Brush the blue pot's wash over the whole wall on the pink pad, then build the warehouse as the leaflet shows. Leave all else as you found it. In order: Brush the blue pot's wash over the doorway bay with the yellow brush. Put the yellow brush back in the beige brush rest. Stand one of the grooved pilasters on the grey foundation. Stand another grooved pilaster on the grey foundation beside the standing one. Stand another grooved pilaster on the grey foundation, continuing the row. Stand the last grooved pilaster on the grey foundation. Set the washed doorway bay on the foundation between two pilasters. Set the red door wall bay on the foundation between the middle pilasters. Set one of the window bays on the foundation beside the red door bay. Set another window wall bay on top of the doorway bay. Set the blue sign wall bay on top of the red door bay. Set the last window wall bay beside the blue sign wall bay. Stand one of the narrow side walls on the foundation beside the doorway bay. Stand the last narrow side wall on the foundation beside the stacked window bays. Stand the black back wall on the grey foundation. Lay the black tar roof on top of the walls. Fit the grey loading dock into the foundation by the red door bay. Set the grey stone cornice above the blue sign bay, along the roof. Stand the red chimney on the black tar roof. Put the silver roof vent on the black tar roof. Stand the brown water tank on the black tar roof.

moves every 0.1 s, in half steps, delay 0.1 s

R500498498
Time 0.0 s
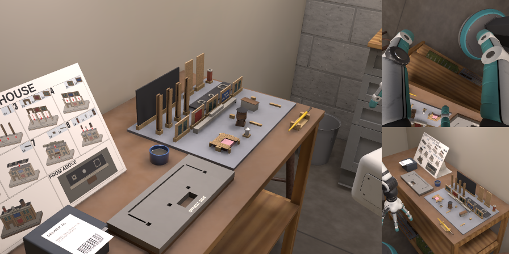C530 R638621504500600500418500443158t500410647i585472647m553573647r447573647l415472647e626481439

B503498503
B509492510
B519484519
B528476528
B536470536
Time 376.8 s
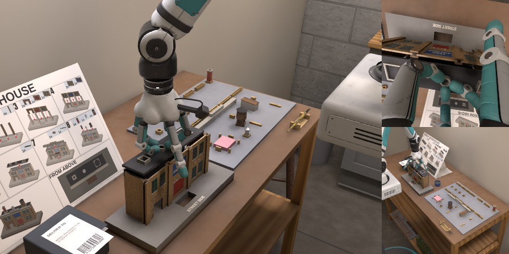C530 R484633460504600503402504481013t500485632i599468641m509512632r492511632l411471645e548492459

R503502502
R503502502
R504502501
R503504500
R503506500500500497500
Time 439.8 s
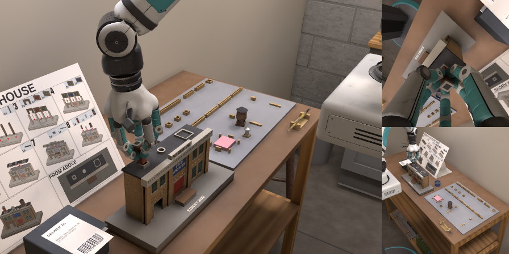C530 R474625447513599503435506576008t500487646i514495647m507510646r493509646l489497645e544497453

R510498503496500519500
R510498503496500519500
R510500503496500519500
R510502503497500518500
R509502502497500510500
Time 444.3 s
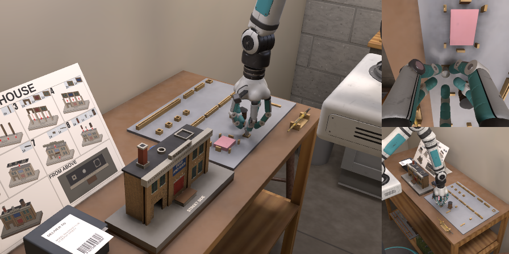C530 R544657539500600500492500600032t500476646i523492646m514519646r486520646l477493646e566499511

R501498498500502500500
hold
R501498498500500500500
hold
hold
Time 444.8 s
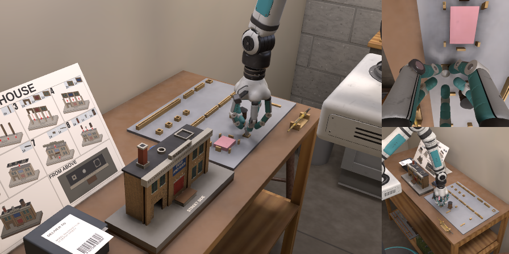C530 R544657538500600500493500600032t500476646i523492646m514519646r486520646l477493646e566499511

hold
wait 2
R501510498t500503500i497501500m498498500r502498500l503501500
R500522497t500504500i496502500m498496500r502497500l504501500
R500524497t500504500i496502500m497496500r502497500l505502500
R501520498t500504500i495502500m497496500r502496500l505502500
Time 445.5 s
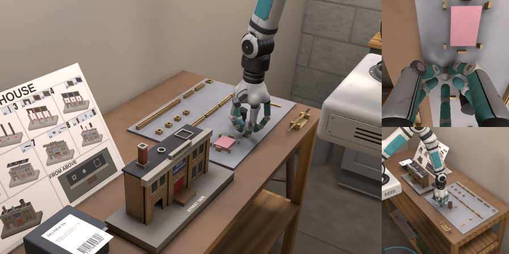C530 R544661538500600500493500600025t500480646i520494647m512517647r487517646l480494647e564502513

R503512500t500504500i495501500m497496500r503496500l505502500
Rt500504500i495501500m497496500l505502500
Rt500504500i495502500m497496500r503496500l505501500
R500498500t500504500i495502500m497496500r503496500l505501500
Rt500504500i495502500m497496500r503496500l505502500
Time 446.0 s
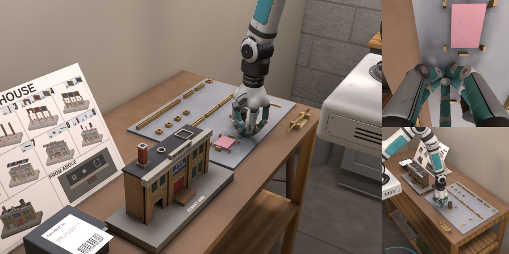C530 R544663538500600500493500600013t500486646i513496647m508511647r491512647l487496647e564503514

R501498498t500504501i494502500m497495500r503496500l505502500
R503488500t500501500i499500499m500499499r503496500l501500499
R503480500t500505497i491503495m495492495r505494496l509502495
R503476500t500510493i484505489m490486489r509487490l517505489
R501478498t500515490i478507484m486482485r512483485l522507484
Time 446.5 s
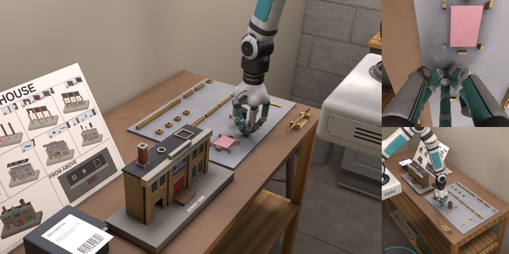C530 R544659538500600500493500600007t500488646i511496647m507509647r493509647l489496647e565501512

R501486498
Rt500513492i479507485l521507485
hold
Ri480506486l521507486
R500496497
R489484485500498500500
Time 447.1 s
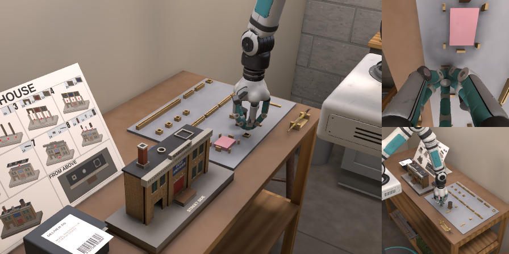C530 R543658538500600500493500600006t500489646i510497646m506509646r493509646l489497647e566499511

R476468468500496500500
R462452450497488500500
R453444436494482501500
R448442429493478502500
R444442427493474502500
